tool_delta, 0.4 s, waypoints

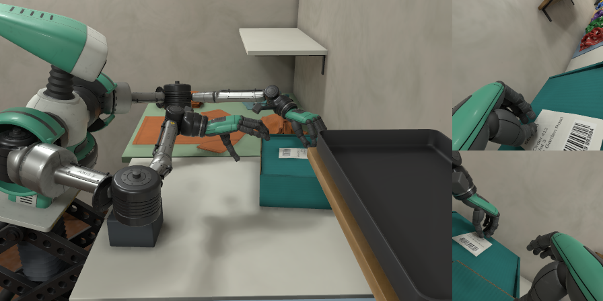R 67 448 1073, 65 76 1, 76 -65 1, 90, tips 15 -6 124, 21 99 125, 4 99 125, -13 100 122, -28 99 105. L 262 500 1182, 32 86 -39, -55 50 66, 4, tips 15 -38 124, 21 -57 125, 4 -57 125, -12 -57 122, -28 -59 109. Base. Camera 1418, 0 40 92, 100 0 0

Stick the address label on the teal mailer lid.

R430505478509504494499t500500500i500500500m500500500r500500500l500500500 L498502504500500500508t496508501i500499500m500499500r500500500l500500500 B500500500
